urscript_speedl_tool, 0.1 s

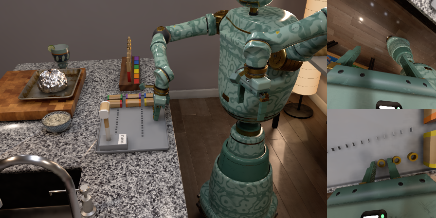R -52 818 1301, -20 98 -1, -7 0 100, 32. L 273 564 934, 0 100 0, -34 0 94, 110. Base. Camera 837, -1 52 86, 100 2 0

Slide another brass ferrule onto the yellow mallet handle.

speedl(in_tool([0.003, -0.008, -0.003, -0.02, -0.02, -0.02]), a=5) # right
rq_move(255) # right
speedl(in_tool([0.000, 0.000, 0.000, 0.00, 0.00, 0.00]), a=5) # left
rq_move(0) # left
set_base([0.000, 0.000, 0.00])
